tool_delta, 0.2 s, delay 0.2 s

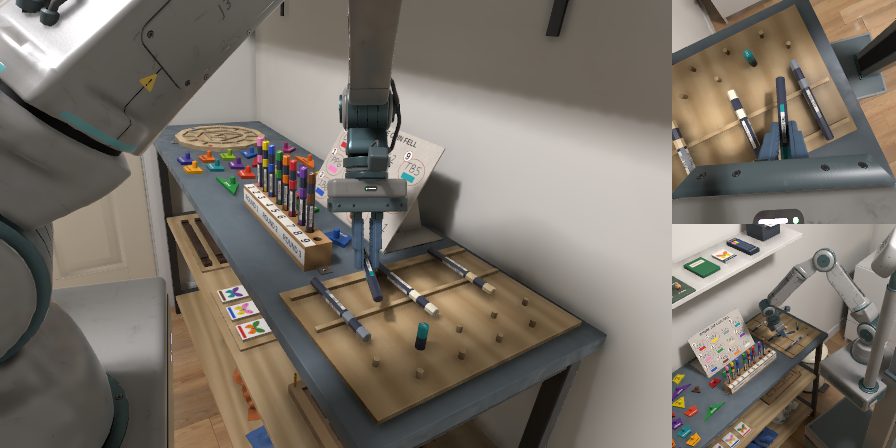R 67 321 551, 7 93 -37, -99 0 -17, 12. Base. Camera 391, 3 43 90, 100 -7 0

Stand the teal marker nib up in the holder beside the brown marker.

R492509484490483530488 B500500500
